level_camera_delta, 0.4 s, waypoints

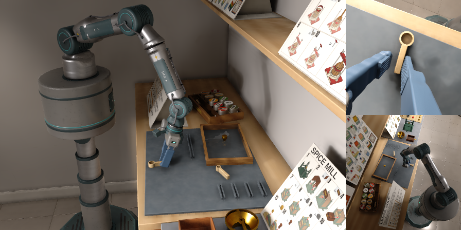R -67 820 1267, -32 95 -3, -11 0 99, 24. Base. Camera 847, -2 43 90, 100 4 0

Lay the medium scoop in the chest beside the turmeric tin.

R500501500500500500479 B500500500
